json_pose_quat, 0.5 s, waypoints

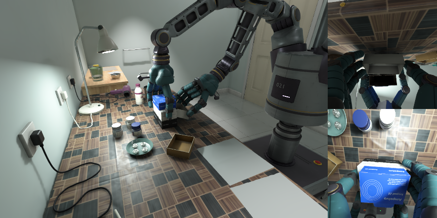R 916 -110 88, 3 0 -100, 8 -100 0, 145, tips 0 -91 231, 37 78 235, 0 82 234, -37 79 234. L 781 -108 67, 77 -4 -64, 8 100 4, 136, tips 0 88 231, 37 -73 235, 0 -77 234, -37 -74 234. Camera 1160 661 453, -28 -86 -42, -94 33 -4
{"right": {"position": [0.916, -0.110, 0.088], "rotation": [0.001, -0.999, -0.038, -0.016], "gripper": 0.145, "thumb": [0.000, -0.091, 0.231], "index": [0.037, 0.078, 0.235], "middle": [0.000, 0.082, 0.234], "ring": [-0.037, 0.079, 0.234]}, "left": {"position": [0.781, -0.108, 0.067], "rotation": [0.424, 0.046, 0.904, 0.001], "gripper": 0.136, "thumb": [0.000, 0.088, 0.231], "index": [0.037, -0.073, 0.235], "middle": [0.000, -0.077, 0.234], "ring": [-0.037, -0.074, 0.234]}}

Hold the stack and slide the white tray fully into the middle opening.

{"right": {"rotation": [0.001, -0.999, -0.036, -0.016], "gripper": 0.129, "thumb": [0.000, -0.088, 0.232], "middle": [0.000, 0.078, 0.235], "ring": [-0.037, 0.077, 0.234]}, "left": {"position": [0.787, -0.111, 0.085], "rotation": [0.308, 0.012, 0.951, -0.005], "gripper": 0.121, "thumb": [0.000, 0.084, 0.232], "middle": [0.000, -0.071, 0.234]}}
